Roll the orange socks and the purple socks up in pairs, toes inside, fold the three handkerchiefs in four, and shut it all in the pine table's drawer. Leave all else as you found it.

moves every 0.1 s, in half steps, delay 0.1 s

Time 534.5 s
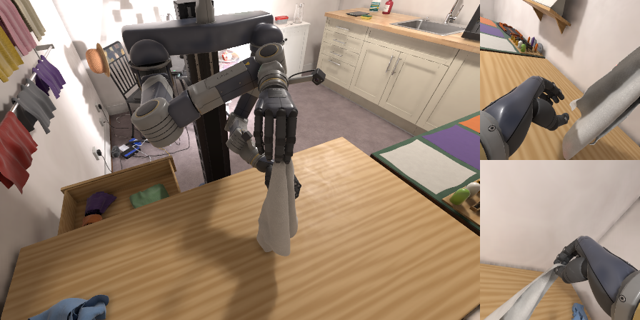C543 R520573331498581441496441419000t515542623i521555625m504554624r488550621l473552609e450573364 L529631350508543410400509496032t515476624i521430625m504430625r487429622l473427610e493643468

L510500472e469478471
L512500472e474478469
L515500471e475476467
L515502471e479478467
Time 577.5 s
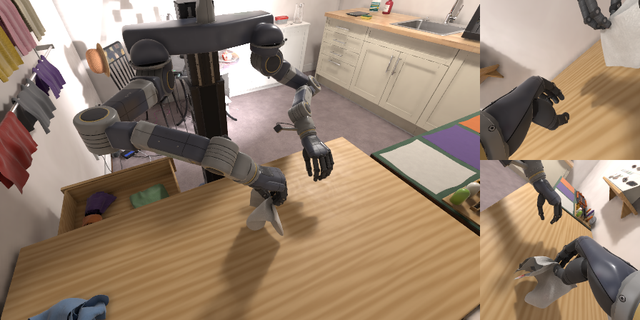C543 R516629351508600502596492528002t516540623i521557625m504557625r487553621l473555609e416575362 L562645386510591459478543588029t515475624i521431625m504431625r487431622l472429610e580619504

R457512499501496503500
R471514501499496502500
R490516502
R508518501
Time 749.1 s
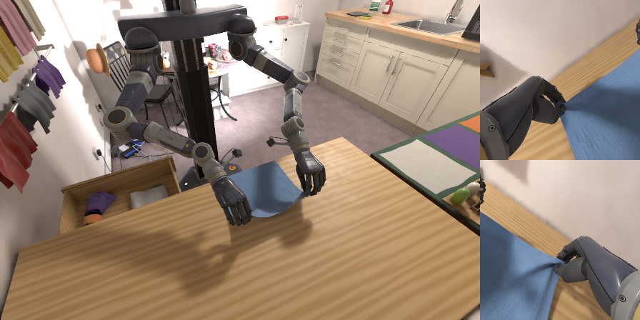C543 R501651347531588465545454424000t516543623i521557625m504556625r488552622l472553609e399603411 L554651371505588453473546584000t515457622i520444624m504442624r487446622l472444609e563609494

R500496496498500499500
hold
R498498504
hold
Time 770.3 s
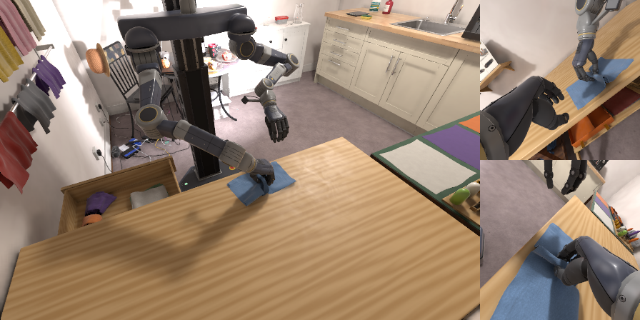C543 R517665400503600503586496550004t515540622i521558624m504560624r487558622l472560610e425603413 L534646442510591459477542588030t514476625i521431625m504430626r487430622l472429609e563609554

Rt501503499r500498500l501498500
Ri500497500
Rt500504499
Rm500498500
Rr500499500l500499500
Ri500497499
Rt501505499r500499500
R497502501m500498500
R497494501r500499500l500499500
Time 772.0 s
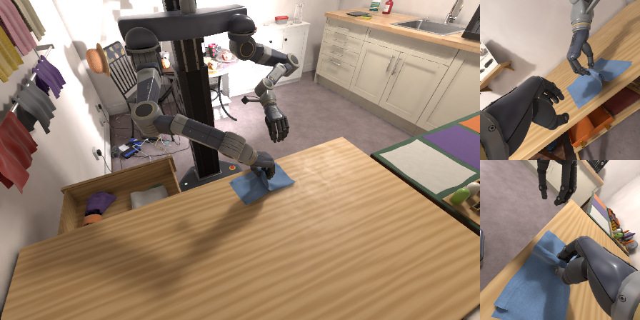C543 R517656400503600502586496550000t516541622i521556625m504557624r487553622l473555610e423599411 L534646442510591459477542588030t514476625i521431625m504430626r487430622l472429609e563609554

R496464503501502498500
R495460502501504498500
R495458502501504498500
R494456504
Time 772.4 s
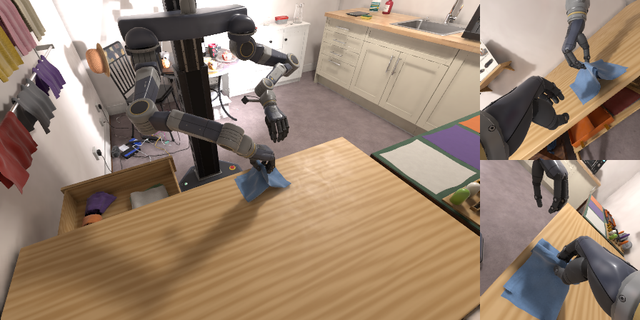C543 R516648400504600503587495548000t516541622i521556625m504557624r487553622l473555610e421596410 L534646442510591459477542588030t514476625i521431625m504430626r487430622l472429609e563609554

R493456505501502498500
R493454505501504498500e491474491
R494454504
R494456504500504500500
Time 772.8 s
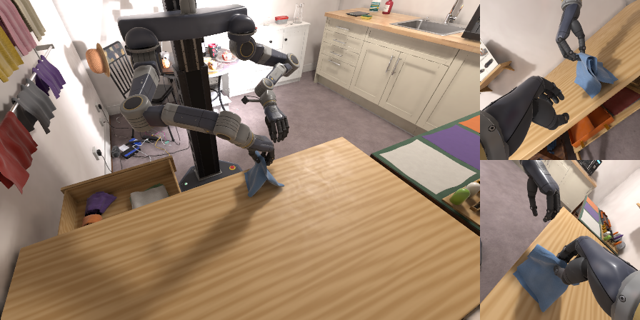C543 R516638401505600503588494546000t516541622i521556625m504557624r487553622l473555610e418592408 L534646442510591459477542588030t514476625i521431625m504430626r487430622l472429609e563609554

R495460506
R494462504501502498500
R494466504501502498500
R495480502
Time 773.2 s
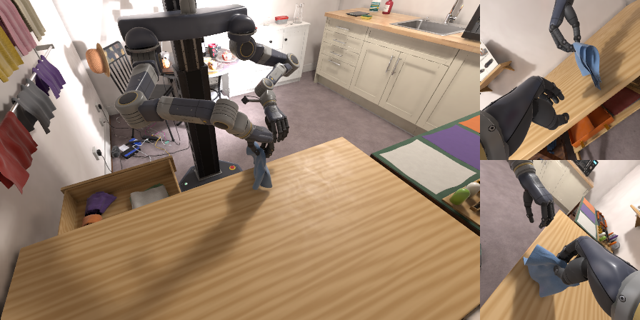C543 R515630402506600503589493545000t516541622i521556625m504557624r487553622l473555610e417588407 L534646442510591459477542588030t514476625i521431625m504430626r487430622l472429609e563609554

hold
hold
hold
hold
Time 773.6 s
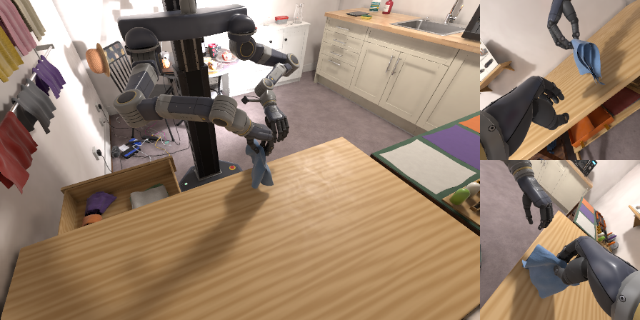C543 R515628402506600503589493544000t516541622i521556625m504557624r487553622l473555610e416587407 L534646442510591459477542588030t514476625i521431625m504430626r487430622l472429609e563609554

hold
hold
hold
hold
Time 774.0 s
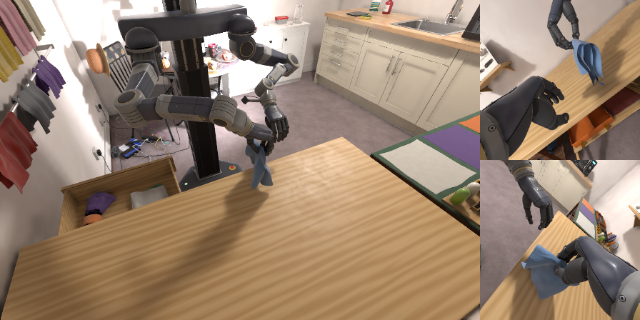C543 R515628402506600503589493544000t516541622i521556625m504557624r487553622l473555610e416587407 L534646442510591459477542588030t514476625i521431625m504430626r487430622l472429609e563609554

hold
hold
R477498511500506500500
R456500519501510498500e443498495
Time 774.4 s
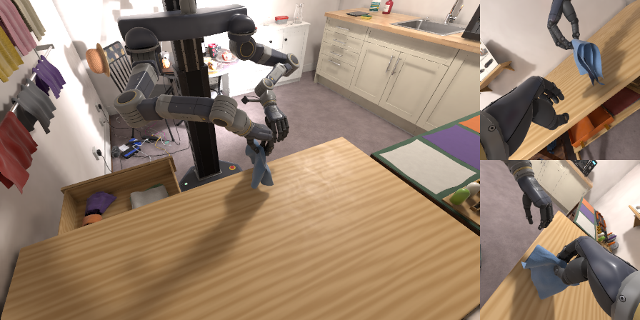C543 R514628402506600503590493544000t516541622i521556625m504557624r487553622l473555610e416587407 L534646442510591459477542588030t514476625i521431625m504430626r487430622l472429609e563609554

R444502520499510497500e433500497
R445500522500510500500
R447500523500510500500
R449500522501510498500
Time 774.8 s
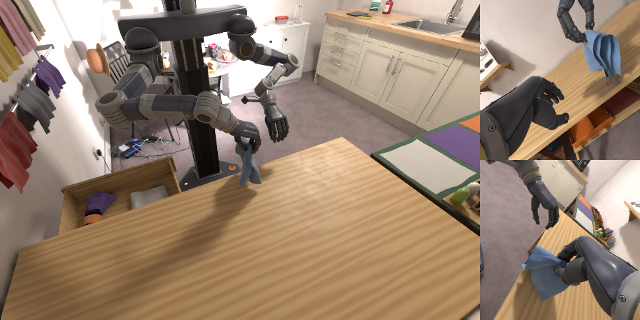C543 R503629407507600503593492536000t516541622i521556625m504557624r487553622l473555610e402587407 L534646442510591459477542588030t514476625i521431625m504430626r487430622l472429609e563609554

R448502521501508498500
R448502521500508500500
R448502521500510500500e440496514
R448500521500510500500
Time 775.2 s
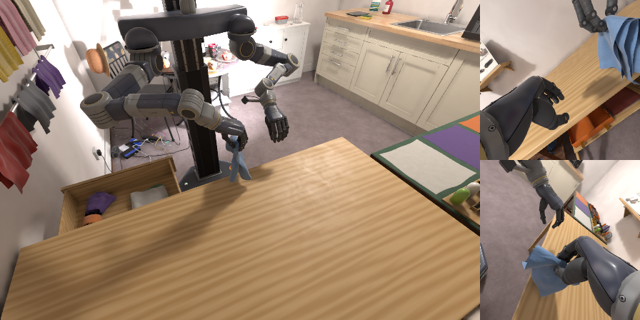C543 R492629412508600502595492530000t516541622i521556625m504557624r487553622l473555610e389588409 L534646442510591459477542588030t514476625i521431625m504430626r487430622l472429609e563609554

R448500521502510501500
R448502521502510501500
R448502521501510498500
R449500522501510498500
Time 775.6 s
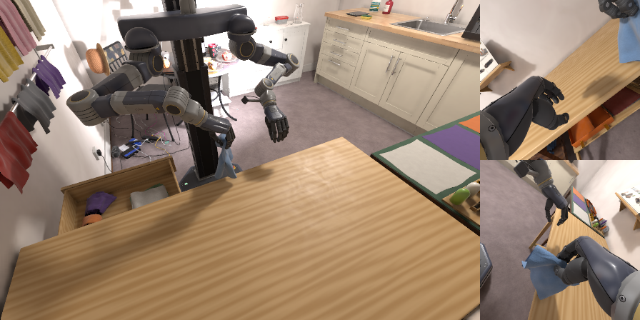C543 R481629416509600502597491522000t516541622i521556625m504557624r487553622l473555610e376588413 L534646442510591459477542588030t514476625i521431625m504430626r487430622l472429609e563609554

R449500522500508500500e449498529
R448502521500508500500e447494532
R448502521500510500500
R448502521500510500500
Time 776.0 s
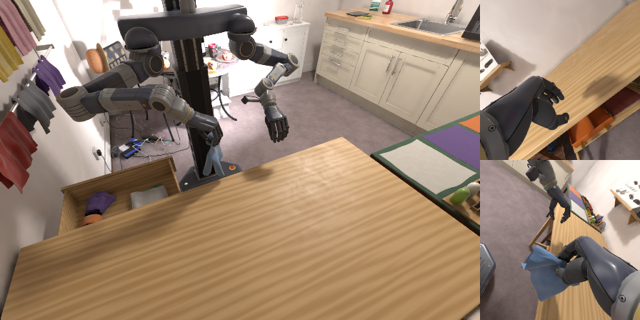C543 R470630421510600501598490515000t516541622i521556625m504557624r487553622l473555610e364588421 L534646442510591459477542588030t514476625i521431625m504430626r487430622l472429609e563609554

R449500522500510500500
R449500522500510500500
R448502520500510500500
R451502519503508499500
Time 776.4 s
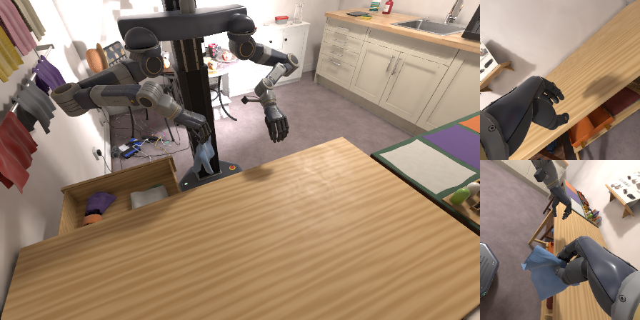C543 R458630425510599500599490507000t516541622i521556625m504557624r487553622l473555610e353589431 L534646442510591459477542588030t514476625i521431625m504430626r487430622l472429609e563609554

R471500515e474496532
R490500506500502500500e491490509
Re500498500
hold
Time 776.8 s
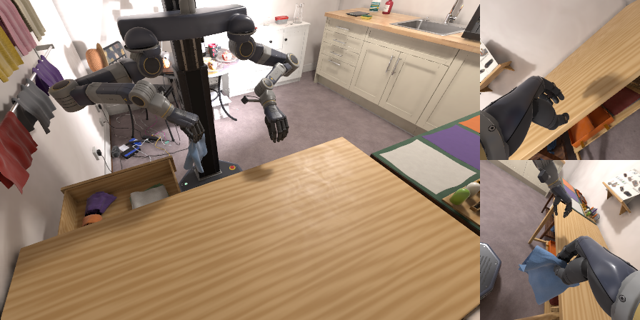C543 R453631427511599501599489504000t516541622i521556625m504557624r487553622l473555610e346589439 L534646442510591459477542588030t514476625i521431625m504430626r487430622l472429609e563609554

hold
hold
B501501497
B503502490
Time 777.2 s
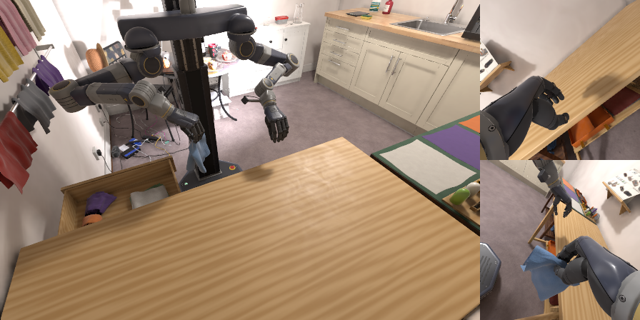C543 R453631427511599501599489504000t516541622i521556625m504557624r487553622l473555610e346590439 L534646442510591459477542588030t514476625i521431625m504430626r487430622l472429609e563609554

B506503480
B509505471
B512507463
B514509455
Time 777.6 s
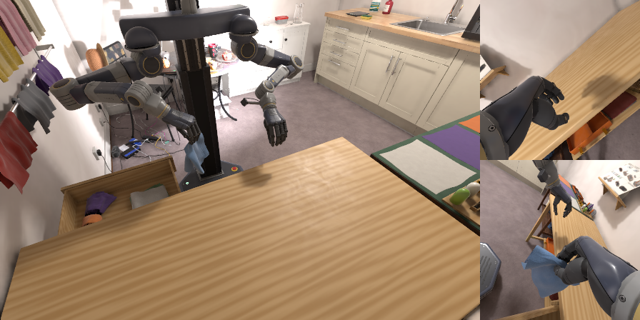C543 R449631425511599500599489497000t516541622i521556625m504557624r487553622l473555610e344590443 L531646434508591459484542589030t514476625i521431625m504430626r487430622l472429609e567609546

B517510447
B519510440
B521511435
B522512430
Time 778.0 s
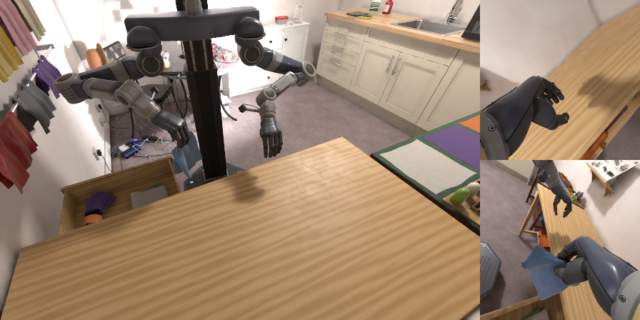C543 R440631420511599498597489480000t515541622i521556625m504557624r487553622l473555610e340590455 L522646415500591458499542591030t514476625i521431625m504430626r487430622l472429609e576609521

B523513426
B524513423
B526513421
B526513420
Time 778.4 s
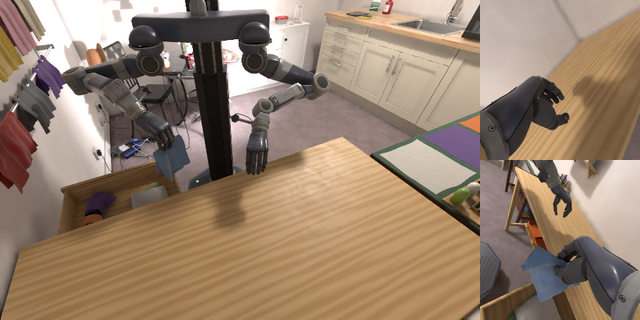C543 R427631417510599496590489458000t515541622i521556625m504557624r487553622l473555610e337590473 L505646393491591459519542589030t514476625i521431625m504430626r487430622l472429609e582609485

B525514420
B525514421
B525513423
B523512427
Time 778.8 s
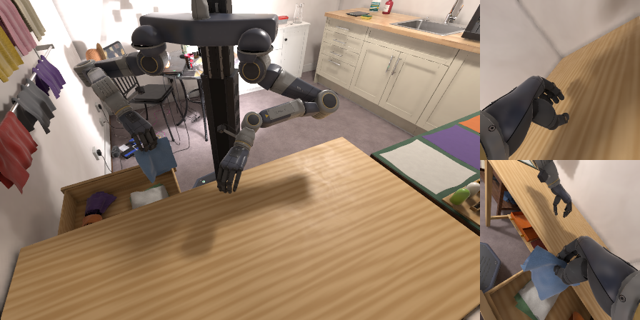C543 R412631417509599493577489438000t515541622i521556625m504557624r487553622l473555610e338590493 L482646375481591462540542581030t514476625i521431625m504430626r487430622l472429609e579609445

B521511432
B520511438
B518510444
B515509450
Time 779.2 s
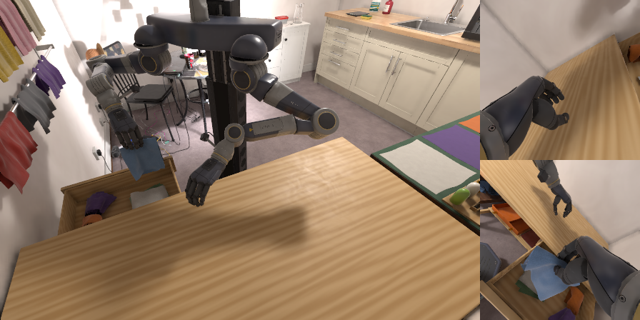C543 R399631419507599492563489423000t515541622i521556625m504557624r487553622l473555610e343590509 L460646364474591467556542571030t514476625i521431625m504430626r487430622l472429609e568609412

B513508458
B511506466
B508504475
B504503484
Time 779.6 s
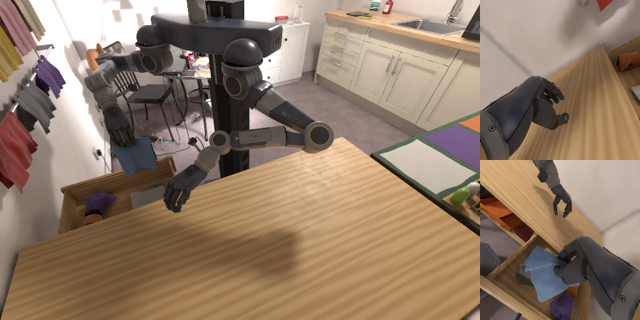C543 R392631422506599491553489416000t515541622i521556625m504557624r487553622l473555610e348590519 L446646360470591470564542564030t514476625i521431625m504430626r487430622l472429609e558609392

hold
hold
hold
hold
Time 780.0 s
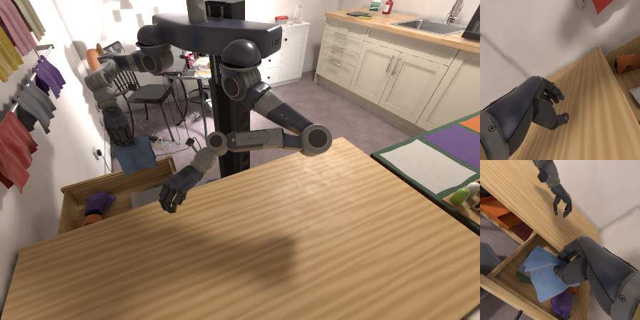C543 R392630423506599491552489415000t515541622i521556625m504557624r487553622l473555610e349590521 L444645359469591471565542563030t514476625i521431625m504430626r487430622l472429609e556609389

hold
hold
hold
hold
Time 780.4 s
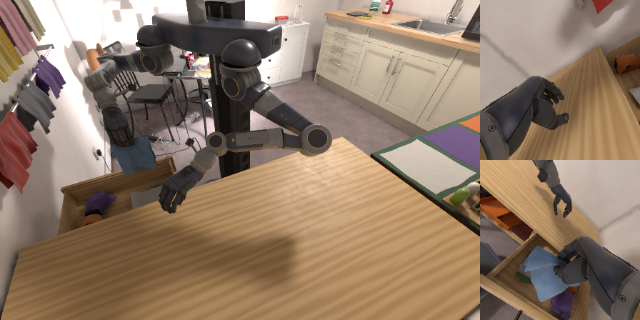C543 R391631422506599491552489415000t515541622i521556625m504557624r487553622l473555610e349590521 L444646359470591471565542563030t514476625i521431625m504430626r487430622l472429609e556609389

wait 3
R494502519
R486504539501500502500
R480504551
R477506558503498500500
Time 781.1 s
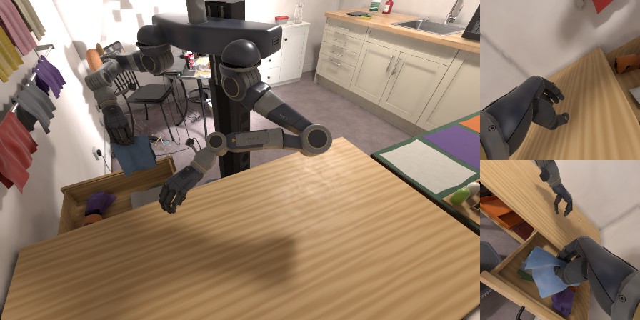C543 R390631426505599491552490415000t515541622i521556625m504557624r487553622l473555610e352590526 L443646359470591471565542563030t514476625i521431625m504430626r487430622l472429609e556609389

R474506560504498502500e544498562
R474506560
R475508559
R477510558503500500500
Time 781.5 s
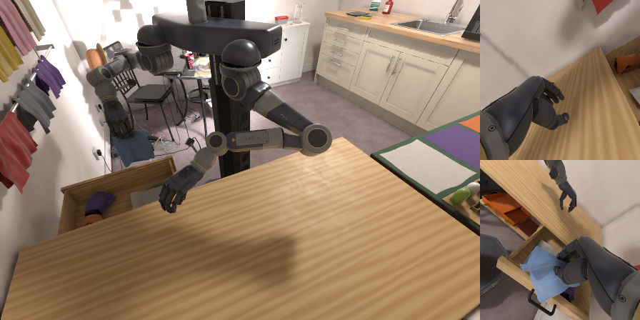C543 R384633439504600493553491415000t515541622i521556625m504557624r487553622l473555610e362592540 L444646359470591471565542563030t514476625i521431625m504430626r487430622l472429609e556609389

R480510551504500502500
R483510541e535494529
R486512529504498502500e518482519
R492514520e508476511
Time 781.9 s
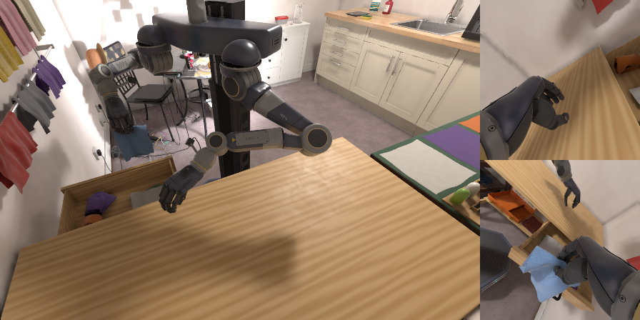C543 R380635450503600494553493415000t515541622i521556625m504557624r487553622l473555610e373593549 L443646359469591471565542563030t514476625i521431625m504430626r487430622l472429609e556609389

R495520511e504480509
R499526506e501492502
R501536502e499500498
R503544500e499506498
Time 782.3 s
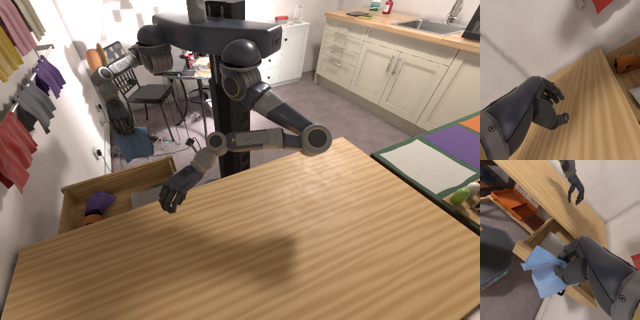C543 R378639453503600496553495416000t515541622i521556625m504557624r487553622l473555610e374589551 L443646359470591471565542563030t514476625i521431625m504430626r487430622l472429609e556609389

R503548500e500514497
R503548500e500514497
R501544502e495500496
R503540500e485486493
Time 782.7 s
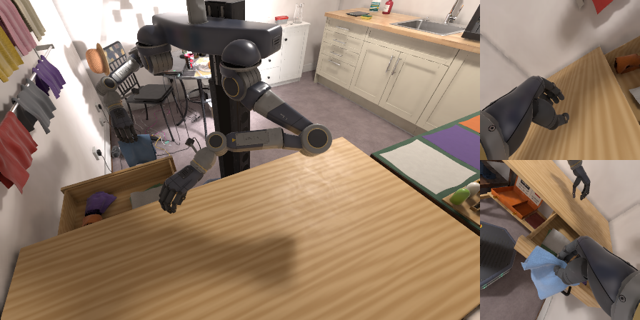C543 R378650453503600496553495416000t515541622i521556625m504557624r487553622l473555610e374591550 L443646359470591471565542563030t514476625i521431625m504430626r487430622l472429609e556609389

R504532495e476480487
R507526485e469482480
R512522472e464496474
R517520461e462512463
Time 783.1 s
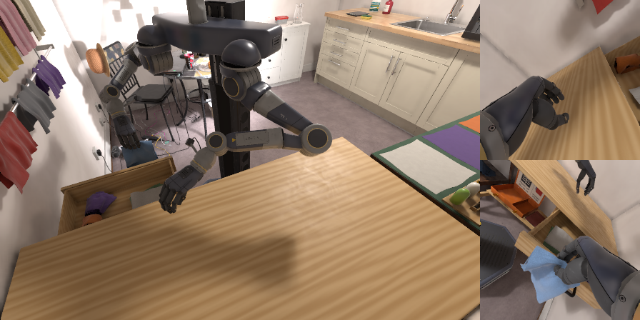C543 R379658451503600496553495416000t515541622i521556625m504557624r487553622l473555610e369588547 L443646359470591471565542563030t514476625i521431625m504430626r487430622l472429609e556609389

R521518453
R523518450
R523518450
R523516452e471532452
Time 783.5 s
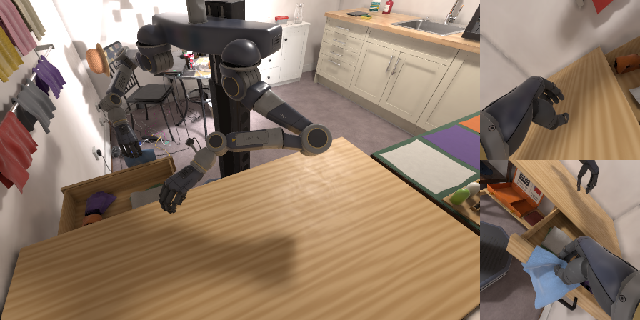C543 R383662441503600496554495416000t515541622i521556625m504557624r487553622l473555610e360592538 L443646359470591471565542563030t514476625i521431625m504430626r487430622l472429609e556609389

R522516455e478534454
R522516458
R521516456
R521516453
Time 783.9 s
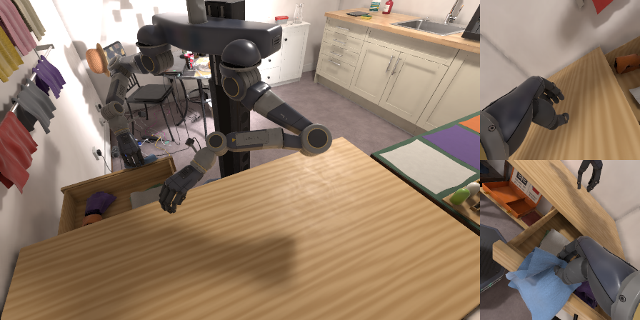C543 R387666431503600496553495416000t515541622i521556625m504557624r487553622l473555610e354598527 L443646359470591471565542563030t514476625i521431625m504430626r487430622l472429609e556609389

R521514456
R520514459
R520512462
R516510467
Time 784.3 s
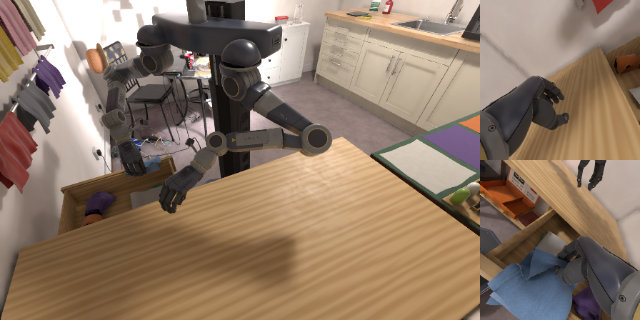C543 R391670421503600496553495416000t515541622i521556625m504557624r487553622l473555610e351604515 L444646359470591471565542563030t514476625i521431625m504430626r487430622l472429609e556609389

R509506481
hold
hold
hold
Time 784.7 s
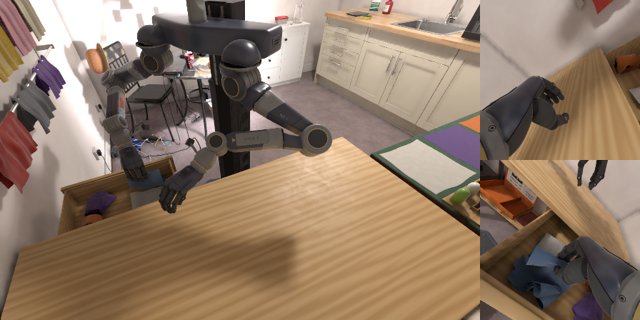C543 R394672416503600496553495416000t515541622i521556625m504557624r487553622l473555610e350607510 L444646359470591471565542563030t514476625i521431625m504430626r487430622l472429609e556609389

hold
hold
hold
R506500491
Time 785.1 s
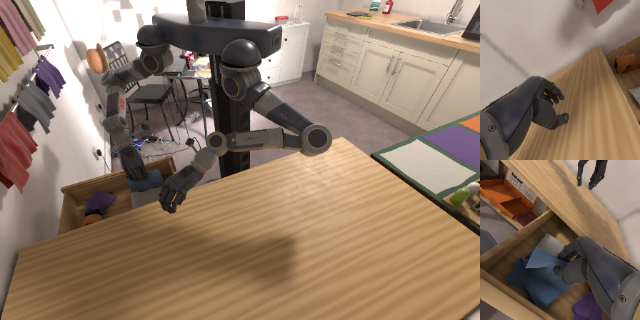C543 R394672416503600496553495416000t515541622i521556625m504557624r487553622l473555610e350607510 L444646359470591471565542563030t514476625i521431625m504430626r487430622l472429609e556609389

R511502480
R512504475
R512502472
R514502471
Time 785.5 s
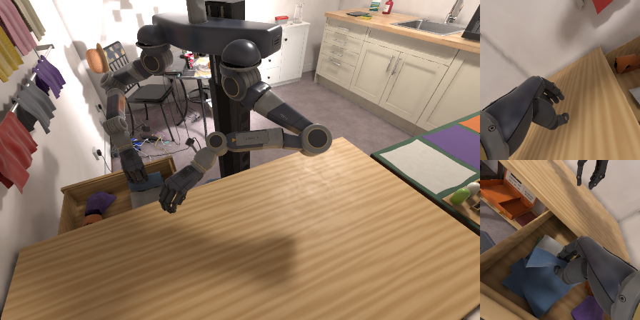C543 R395672412503600496553495416000t515541622i521556625m504557624r487553622l473555610e350609506 L444646359470591471565542563030t514476625i521431625m504430626r487430622l472429609e556609389

R514504471
R514504471
R514504471
R514508471497500500500
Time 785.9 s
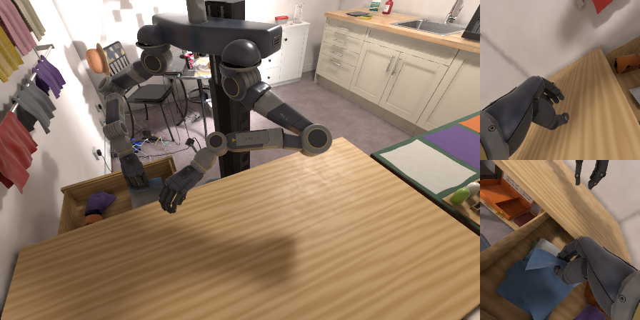C543 R398673405503600496553495416000t515541622i521556625m504557624r487553622l473555610e350611498 L444646359470591471565542563030t514476625i521431625m504430626r487430622l472429609e556609389

R514512471494500499500e503512473
R514516471493500497500
R513518474495500496500
R511518478495500496500
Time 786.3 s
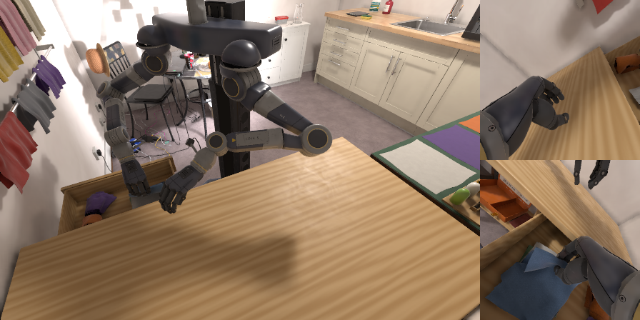C543 R401676398504600493553492416000t515541622i521556625m504557624r487553622l473555610e351614492 L444646359470591471565542563030t514476625i521431625m504430626r487430622l472429609e556609389

R509520481493500497500
R507518485493500497500
R506518491
R504518495497502500500
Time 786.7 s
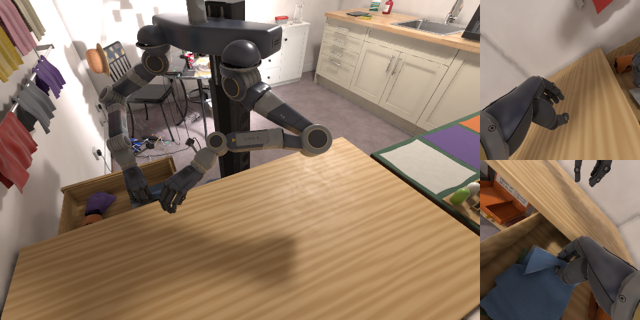C543 R403680393507599489553487416000t515541622i521556625m504557624r487553622l473555610e353618489 L444646359470591471565542563030t514476625i521431625m504430626r487430622l472429609e556609389

R505518497496502498500
R502516496
R500512497499500498500
R502506499
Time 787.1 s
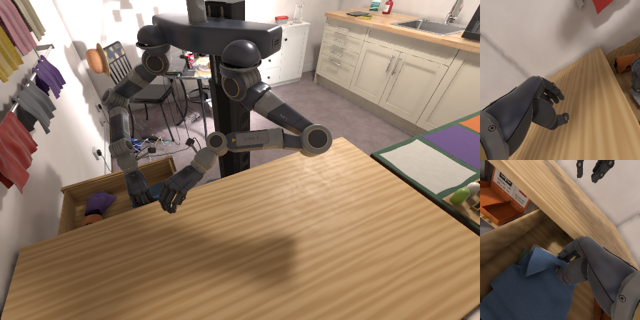C543 R403684392508599487552485416000t515541622i521556625m504557624r487553622l473555610e355620489 L444646359470591471565542563030t514476625i521431625m504430626r487430622l472429609e556609389

hold
hold
hold
hold
R499488506502498499500
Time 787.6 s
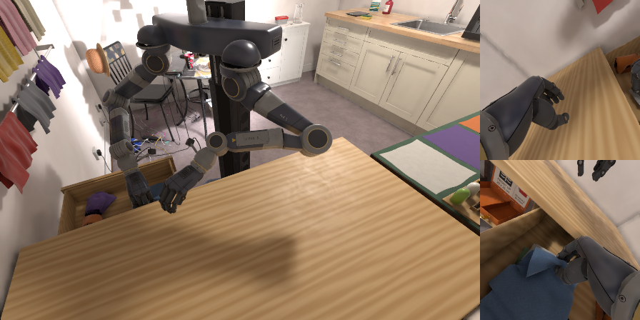C543 R404685392508599487552485416000t515541622i521556625m504557624r487553622l473555610e355621489 L444646359469591471565542563030t514476625i521431625m504430626r487430622l472429609e556609389

R497474510504498499500
R494466512506500498500
R493464515506500498500
R493462517506500498500
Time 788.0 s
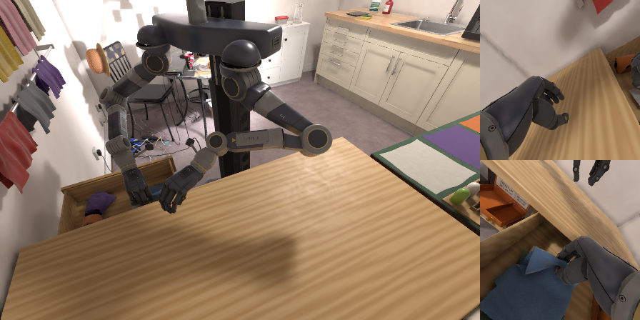C543 R403680394509599490553487416000t515541622i521556625m504557624r487553622l473555610e353618489 L444646359469591471565542563030t514476625i521431625m504430626r487430622l472429609e556609389

R493462517506500498500e483472504
R491462521509498496500
R488462525510498493500
R485462528510498490500
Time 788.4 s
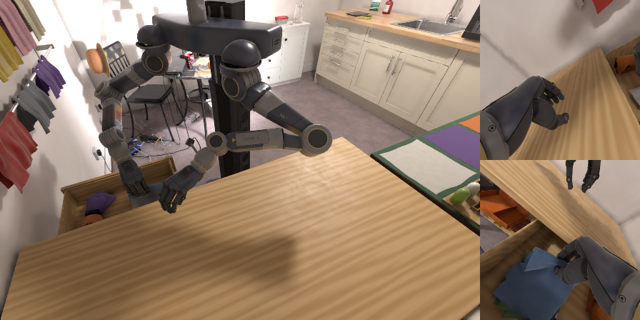C543 R401672398512599496553491416000t515541622i521556625m504557624r487553622l473555610e350613491 L444646359469591471565542563030t514476625i521431625m504430626r487430622l472429609e556609389

R483462531509498489500
R484460533509498489500
R484462533510500490500
R485464530510500490500
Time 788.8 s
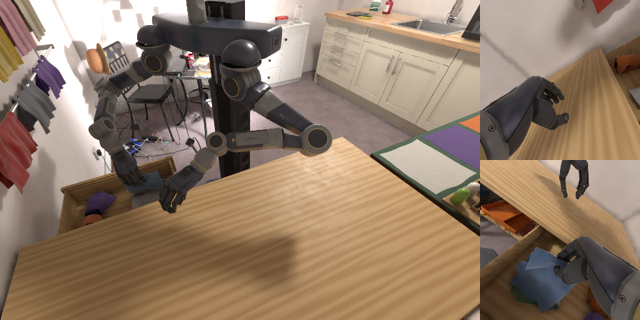C543 R398663405520598503553492416000t515541622i521556625m504557624r487553622l473555610e348609496 L444646359469591471565542563030t514476625i521431625m504430626r487430622l472429609e556609389

R485462530509498489500
R485462530509498489500e495480521
R483464531509500489500
R483466529509500489500
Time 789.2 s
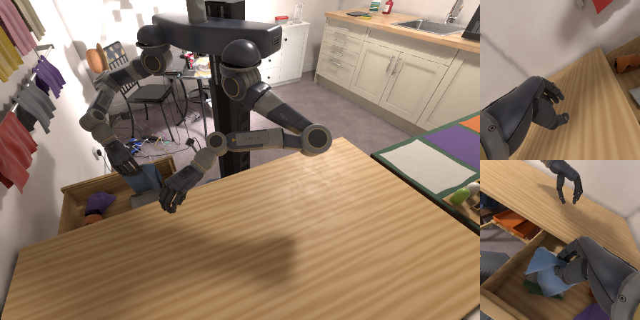C543 R394655412528596510553494416000t515541622i521556625m504557624r487553622l473555610e347605502 L444646359469591471565542563030t514476625i521431625m504430626r487430622l472429609e556609389

R485466528508498490500
R486468525508498490500
R488474521508500490500
R492484513505500494500
